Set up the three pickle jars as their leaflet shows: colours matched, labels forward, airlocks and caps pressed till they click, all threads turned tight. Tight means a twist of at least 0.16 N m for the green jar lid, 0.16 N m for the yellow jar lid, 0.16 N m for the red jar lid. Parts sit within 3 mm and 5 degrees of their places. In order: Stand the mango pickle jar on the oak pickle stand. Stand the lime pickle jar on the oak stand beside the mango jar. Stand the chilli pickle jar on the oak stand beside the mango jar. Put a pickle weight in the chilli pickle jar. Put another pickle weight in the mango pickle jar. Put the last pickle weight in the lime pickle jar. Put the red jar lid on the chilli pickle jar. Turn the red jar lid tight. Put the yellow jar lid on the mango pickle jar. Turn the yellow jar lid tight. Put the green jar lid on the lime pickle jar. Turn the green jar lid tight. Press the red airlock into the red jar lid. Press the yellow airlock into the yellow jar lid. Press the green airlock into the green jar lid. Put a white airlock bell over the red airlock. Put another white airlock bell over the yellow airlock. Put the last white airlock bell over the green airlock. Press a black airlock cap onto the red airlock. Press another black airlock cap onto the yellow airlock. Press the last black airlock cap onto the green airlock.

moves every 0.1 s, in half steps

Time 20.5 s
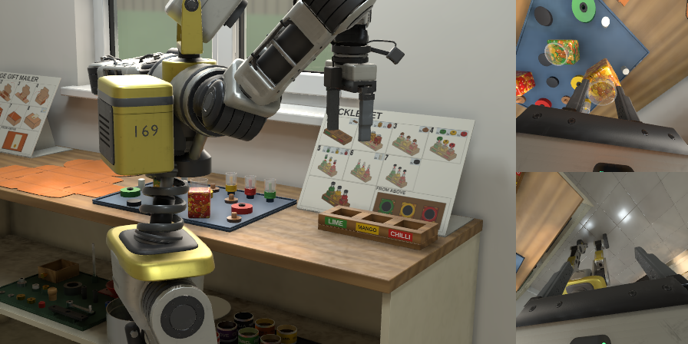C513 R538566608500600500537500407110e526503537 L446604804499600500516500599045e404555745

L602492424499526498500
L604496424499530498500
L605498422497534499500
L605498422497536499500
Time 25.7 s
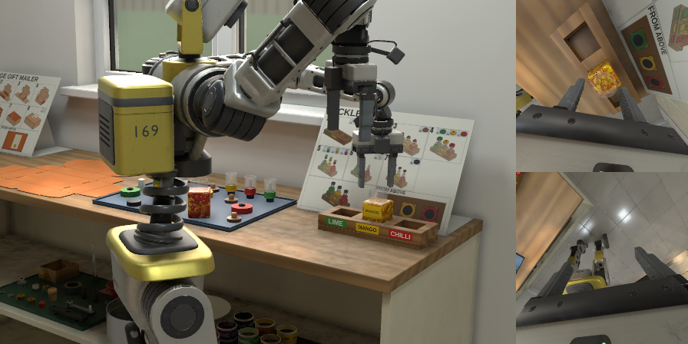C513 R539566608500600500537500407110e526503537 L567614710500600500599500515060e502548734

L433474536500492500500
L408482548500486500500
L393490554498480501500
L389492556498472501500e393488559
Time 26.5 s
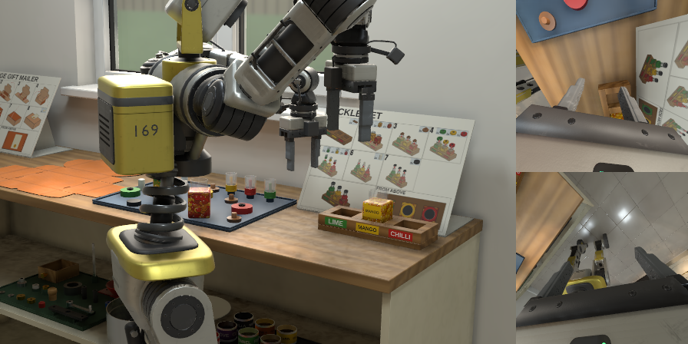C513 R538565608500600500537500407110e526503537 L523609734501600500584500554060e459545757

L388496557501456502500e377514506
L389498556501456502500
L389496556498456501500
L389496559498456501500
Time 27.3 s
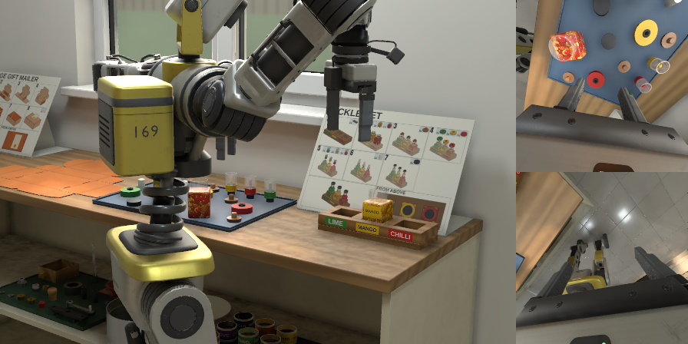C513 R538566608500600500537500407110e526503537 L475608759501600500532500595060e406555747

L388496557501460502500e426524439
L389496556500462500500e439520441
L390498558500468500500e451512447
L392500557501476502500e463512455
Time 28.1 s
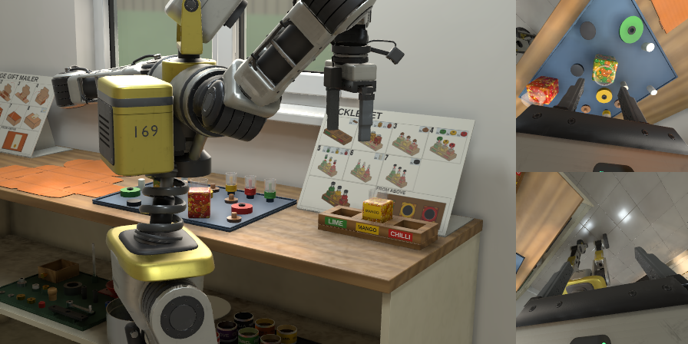C513 R538566608500600500537500407110e526503537 L435610780501600500499500600060e387561727

L488510507
hold
hold
hold
hold
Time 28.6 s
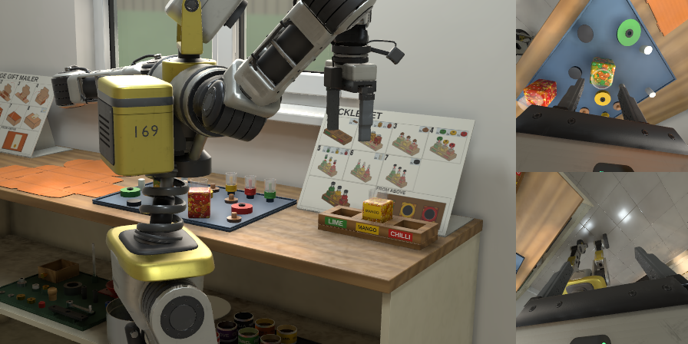C513 R538566608500600500537500407110e526503537 L434610781500600500500500600060e387560727

L500512500
L500526500e503510501
L500546500e502512499
L501558502e502512499
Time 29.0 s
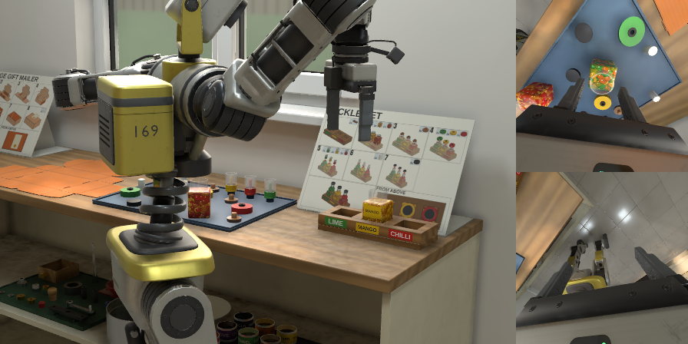C513 R538566608500600500537500407110e526503537 L434618781500600500500500600060e387562727

L500550500
L500534500
L500516500
hold
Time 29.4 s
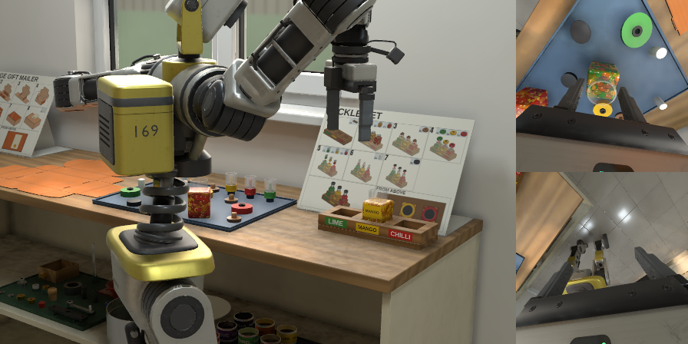C513 R538566608500600500537500407110e526503537 L434624781500600500500500600060e387563727

hold
L500500500500500500479
hold
hold
hold
hold
L500500500500500500493
L500500500500500500504
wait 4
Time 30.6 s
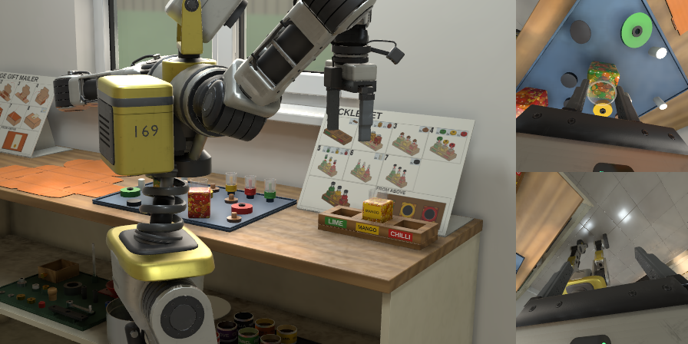C513 R538566608500600500537500407110e526503537 L434624781500600500500500600045e387563727

L500484500
L503468498
L522456490500502500500
L545452479500506500500e506496510
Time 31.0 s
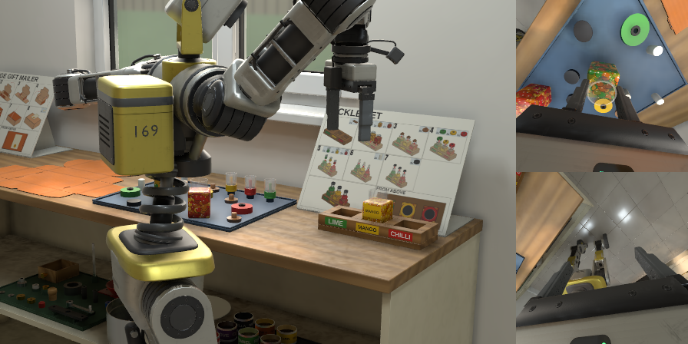C513 R538566608500600500537500407110e526503537 L436619780500600500500500600045e387561727

L576460464500518500500e519498526
L601472452500534500500e529494539
L613480445500552500500e539490549
L617486443500564500500e552482558
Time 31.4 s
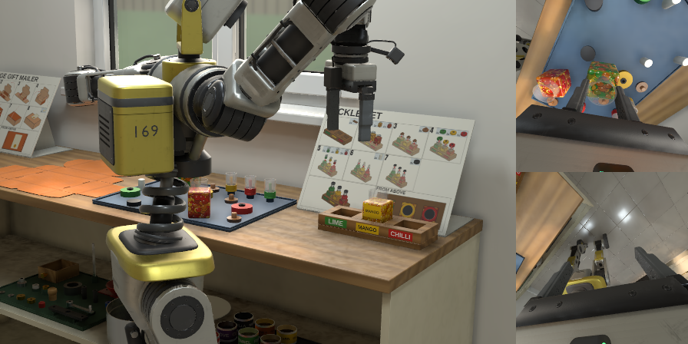C513 R538566608500600500537500407110e526503537 L456612770499600500525500597045e393560735

L618488444499574498500e563478563
L617490443499582498500e575480563
L618488444499584498500
L617488443500584500500
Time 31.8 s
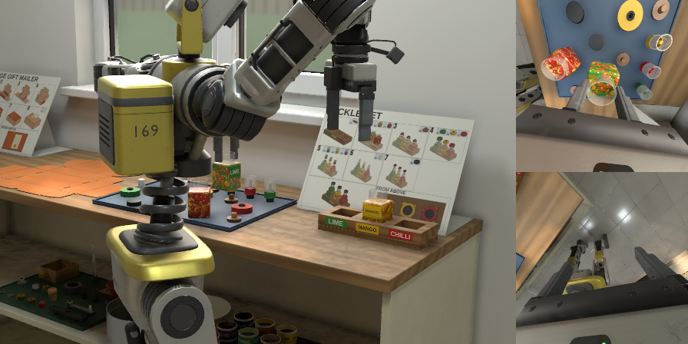C513 R538565608500600500537500407110e526503537 L481610757500600500575500566045e410555749

L615490444500584500500
L617488443499584498500
L618488444499582498500
L618488444500582500500
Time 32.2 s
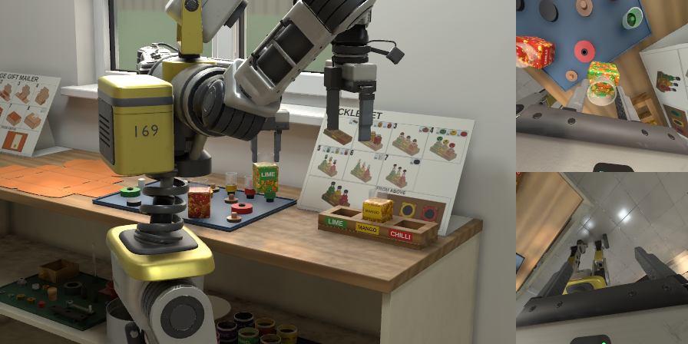C513 R538566608500600500537500407110e526503537 L506608745500600500600500508045e436547758

L618488444500582500500e634470504
L618488444499580498500e627474492
L616490445501570497500e626480479
L613492445502556499500e620484468
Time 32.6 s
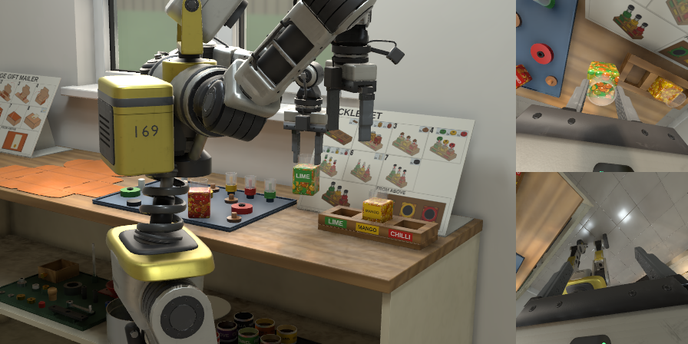C513 R538566608500600500537500407110e526503537 L532606732500600500588500452045e465542756

L606498449500538500500
L593504454499522498500
L563512469499510498500
L533516486
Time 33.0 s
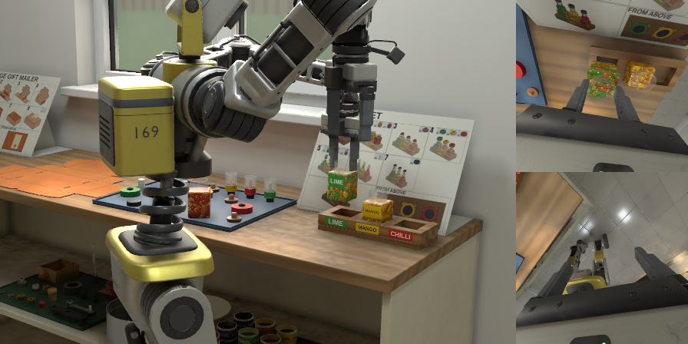C513 R539566608500600500537500407110e525503537 L551608722499600500576500435045e485542747

L512510498
L503502501
L500498500
hold
L500500500
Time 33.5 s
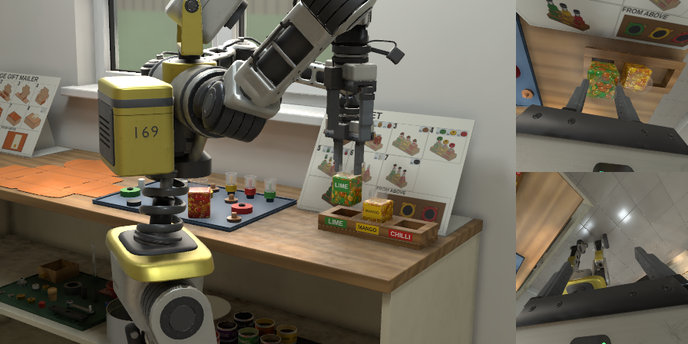C513 R538566608500600500537500407110e526503537 L553609721500600500576500435045e487543747

L500508500
L500520500
L500534500
L500542500
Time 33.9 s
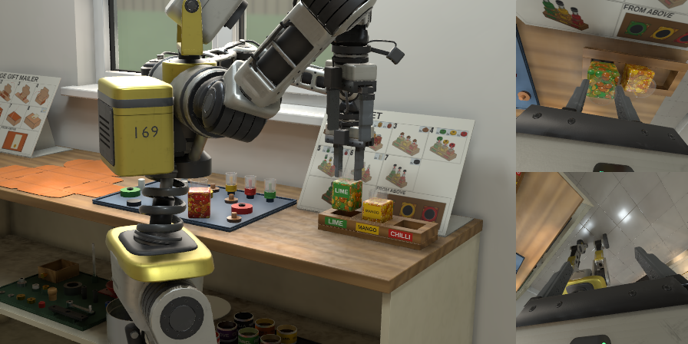C513 R538566608500600500537500407110e526503537 L553614721500600500576500435045e487545746

L500538500
L499532498
L500522500
L500512500
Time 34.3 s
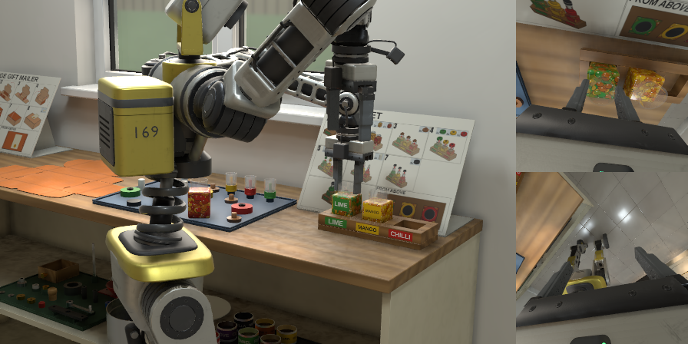C513 R539566608500600500537500407110e526503537 L553622721500600500576500435045e488549746

L500504500
hold
hold
L500502500500500500515
hold
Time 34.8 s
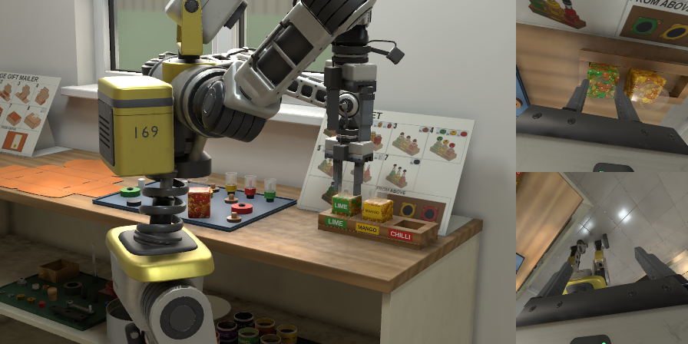C513 R538566608500600500537500407110e526503537 L553622721500600500576500435050e488549746

hold
hold
hold
L500494500
L500484500
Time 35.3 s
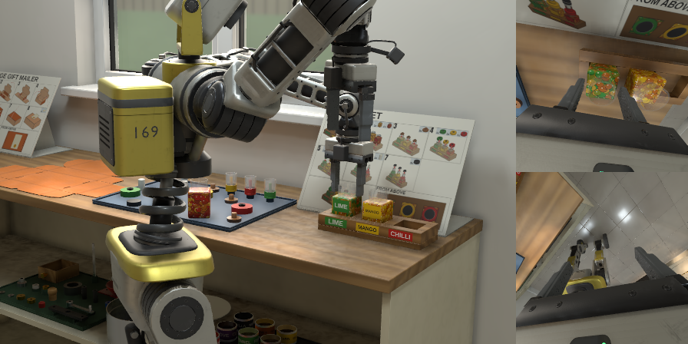C513 R538566608500600500537500407110e526503537 L553622721500600500576500435060e488549746

L500472500
L497466499
L491464500500498500500
L478466506500496500503
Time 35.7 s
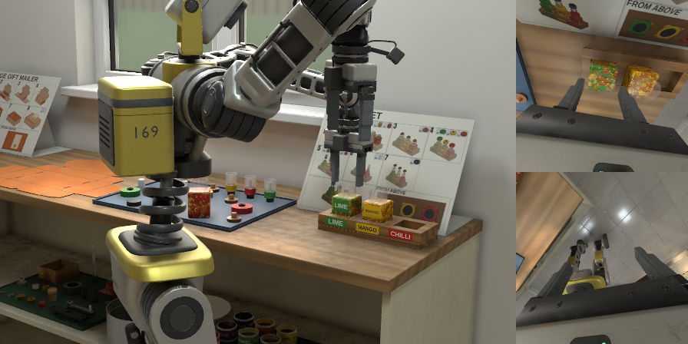C513 R538566608500600500537500407110e526503537 L552615721500600500576500435060e486546747

L447472512500486500500e454478524
L415480516500470500500
L395488521500446500500
L391494523501426502500
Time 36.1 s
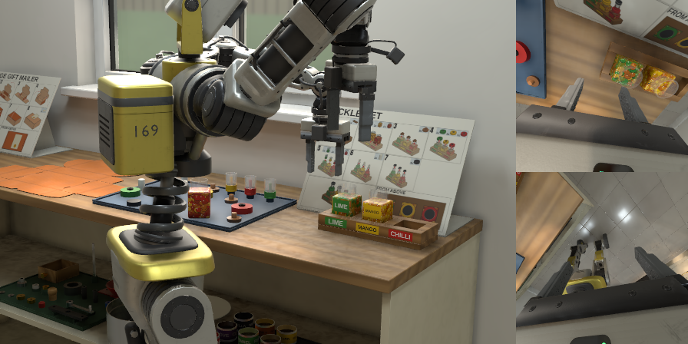C513 R538566608500600500537500407110e526503537 L536610725501600500589499455063e471543754

L395496521501416502500
L399496521500414500500
L401494520498414501500
L401494520498414501500
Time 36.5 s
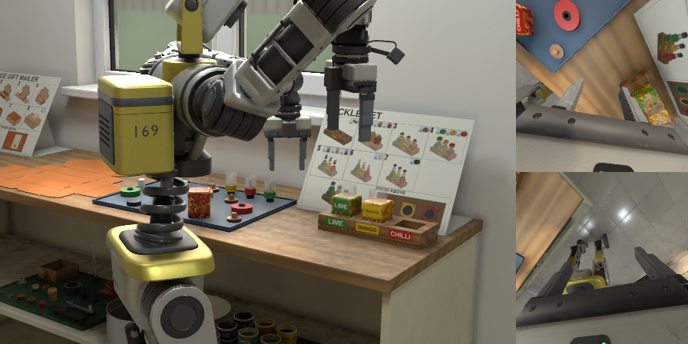C513 R538566608500600500537500407110e526503537 L514609730501600500599499517063e448545758

L401496520498414501500
L403496520501414502500
L403494520501414502500
L403494520498414501500
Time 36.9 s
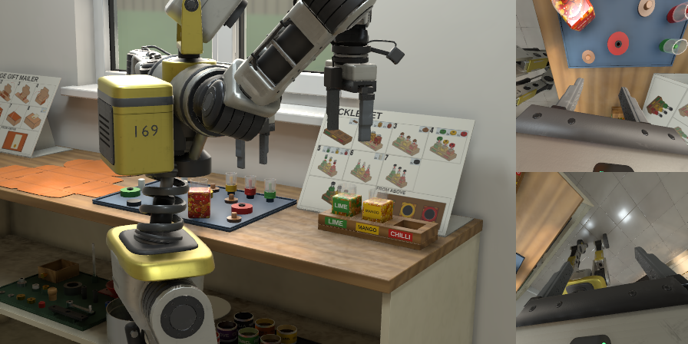C513 R538566608500600500537500407110e526503537 L492608734501600500568499573063e423550755

L403496523498422501500e392542444
L404498522501432502500e399544436
L405502519501448502500
L406506517501464502500
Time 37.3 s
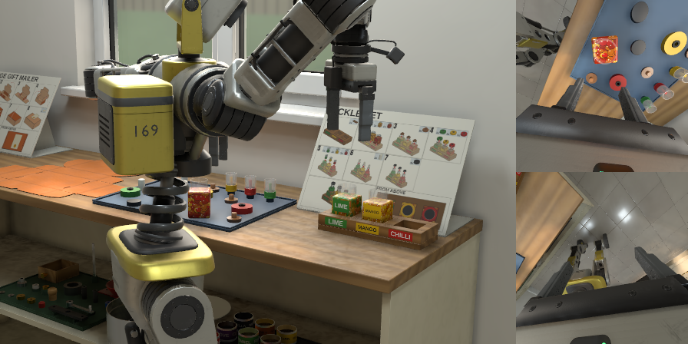C513 R538566608500600500537500407110e526503537 L471608739500600500523500597063e399559741

L433512511500482500500
L464516505498494501500
L485512502
L496504500501500502500
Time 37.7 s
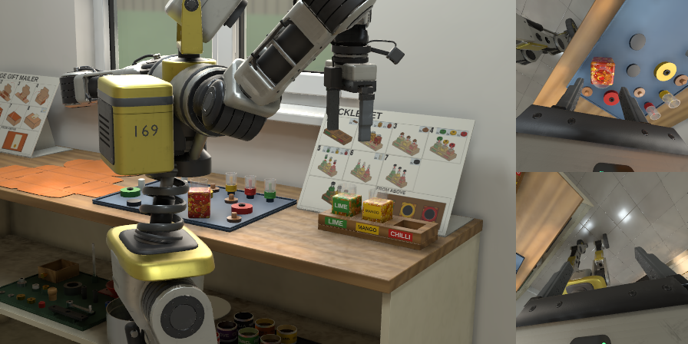C513 R538566608500600500537500407110e526503537 L461610741500600500515500599063e390561731

L500500500
hold
L501502502
L500512500e499506498
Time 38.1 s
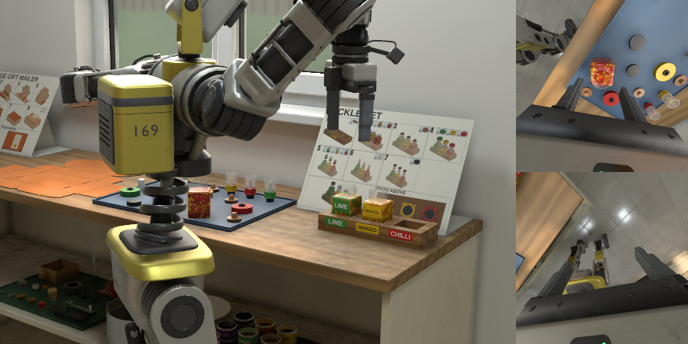C513 R538566608500600500537500407110e526503537 L461610741500600500514500599063e390561731

L500526500e499504498
L500546500e499502498
L500558500e500500500
L500550500
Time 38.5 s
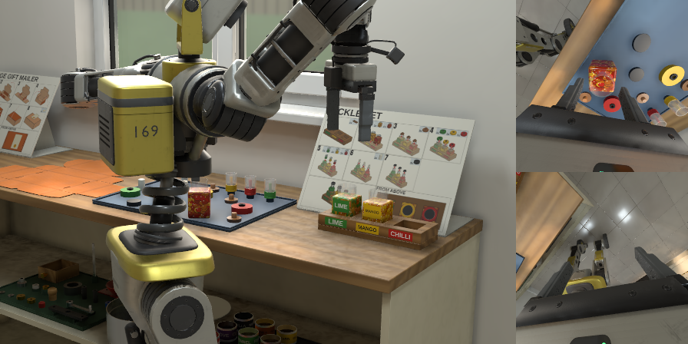C513 R538566608500600500537500407110e526503537 L461620741500600500514500599063e390562731

L500534500
L500516500
hold
L500500500
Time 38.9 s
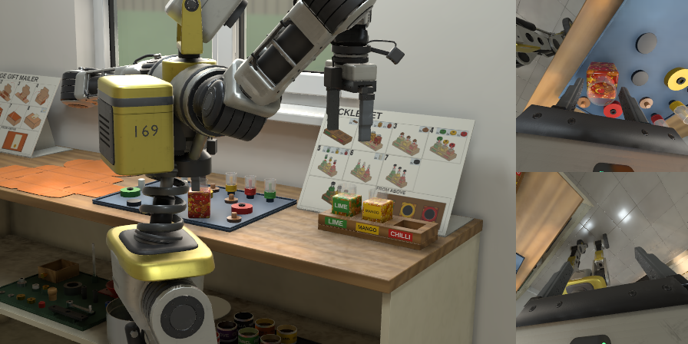C513 R538566608500600500537500407110e526503537 L461624741500600500515500599063e390561731

L500500500500500500477
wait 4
L500500500500500500494
hold
hold
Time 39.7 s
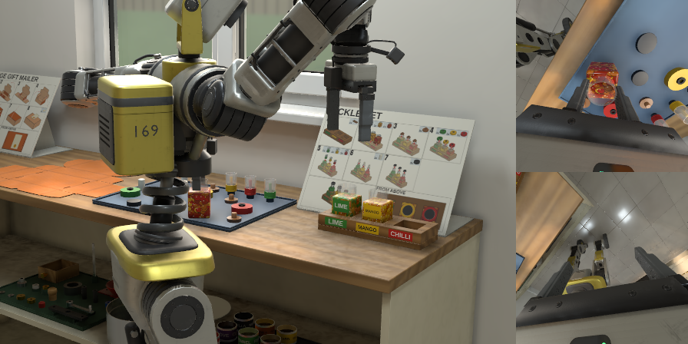C513 R538566608500600500537500407110e526503537 L461624741500600500514500599045e390561731

L500484500
L503468501
L510460501
L522456499500502500500
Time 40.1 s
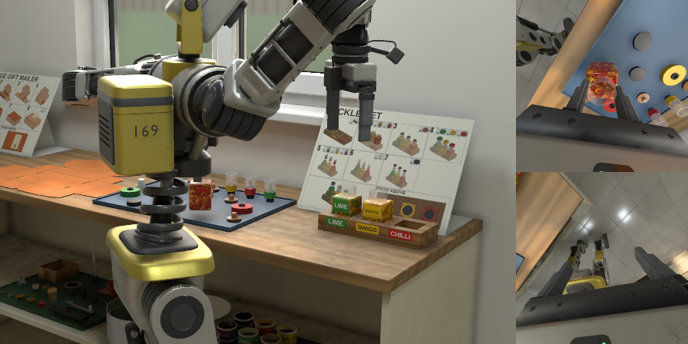C513 R538566608500600500537500407110e526503537 L462618741500600500515500599045e391561732

L552458498500506500500e542496550
L579464494500510500500e572486574
L590468484500516500500e590476578
L588472468500524500500
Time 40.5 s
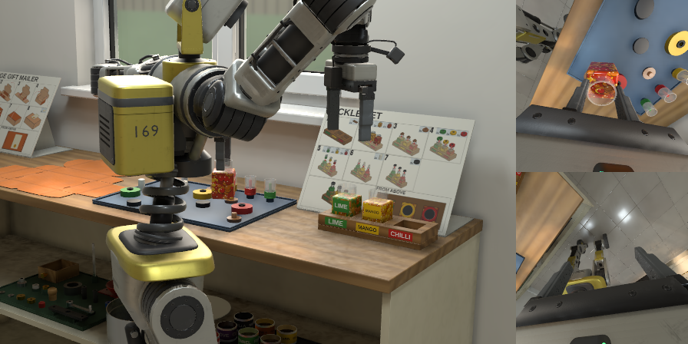C513 R539565608500600500537500407110e526503537 L479610738499600500524500597045e405557745

L593470454501536497500
L602466444499548498500
L611464448500560500500
L615464455500566500500
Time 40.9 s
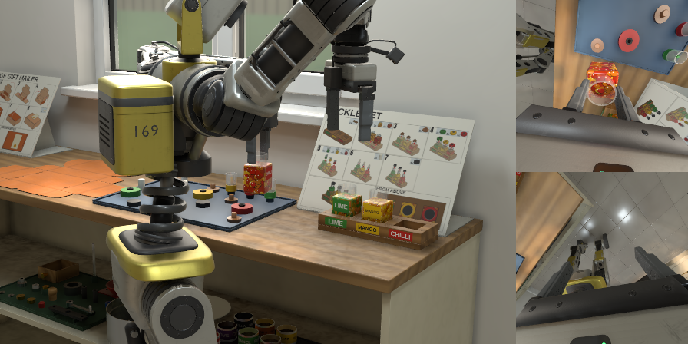C513 R538566608500600500537500407110e526503537 L502603727499600500560500580045e433547757

L617464459499568498500e636448508
L618464460499568498500e630450493
L618462460502568499500
L618464460501568497500
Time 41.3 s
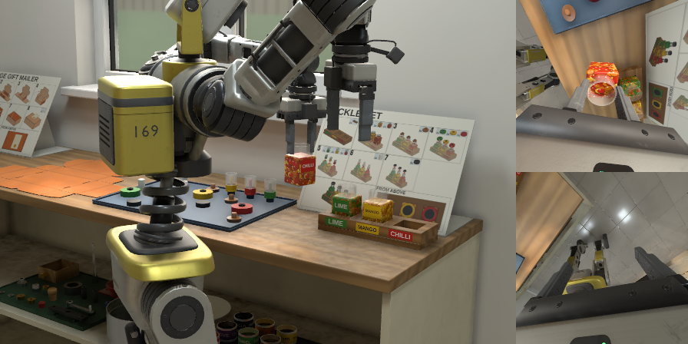C513 R538566608500600500537500407110e526503537 L527596718499600500591501541045e462537756

L618464460499570498500
L618464460500570500500
L618464460502568499500
L616464461501568497500
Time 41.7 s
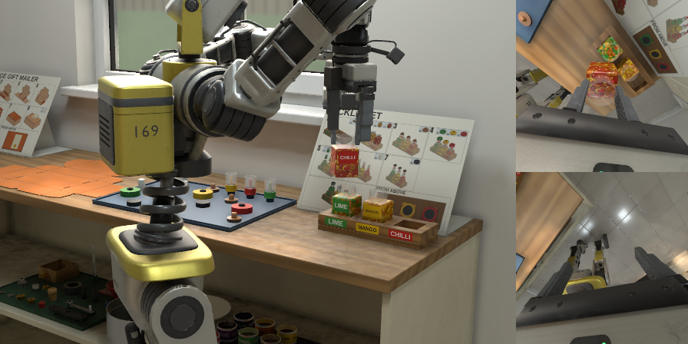C513 R539566608500600500537500407110e526503537 L553588708499600500599501490045e487533744

L617464463499568498500
L615466464499566498500
L607480466501558497500
L596502471502548499500
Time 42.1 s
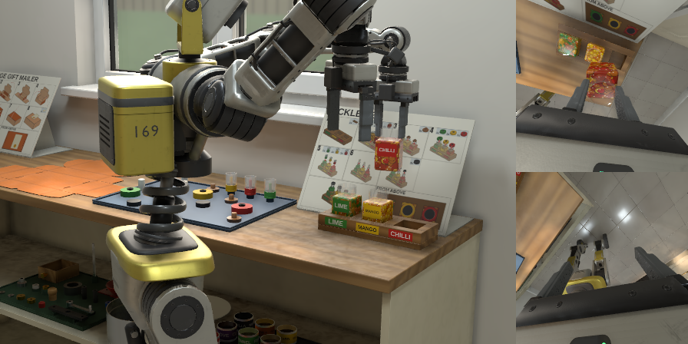C513 R539566608500600500537500407110e526503537 L574583701500600499587500450045e506533725

L576544480502538499500
L557580486502532499500
L534600495502524499500
L516596500502514499500
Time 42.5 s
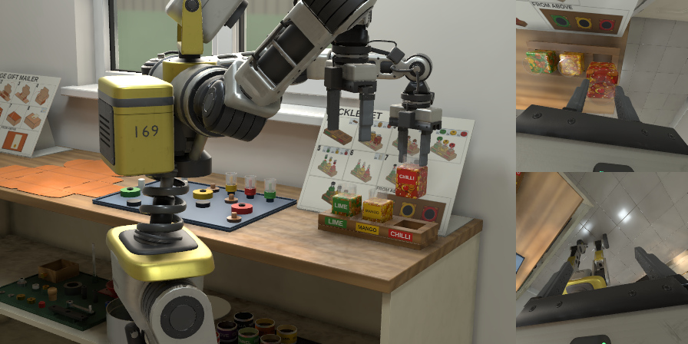C513 R539566608500600500537500407110e526503537 L587601696500600500570500429045e516543710

L505572504
L500544504500502500500
L499518503
hold
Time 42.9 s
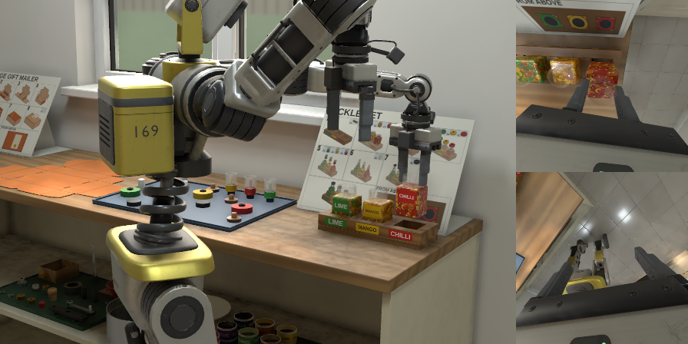C513 R539566608500600500537500407110e526503537 L588609696500600500569500428045e517549709

L500498500
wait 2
L501508502
L499520503500498500500
L498536501
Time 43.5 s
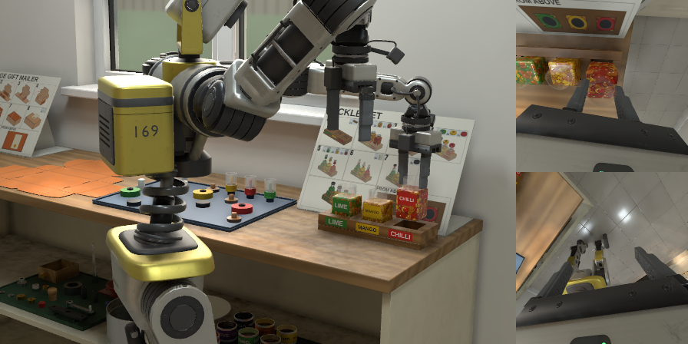C513 R538566608500600500537500407110e526503537 L588612696500600500570500428045e517550709

L498544501
L500540500
L500530500
L500520500
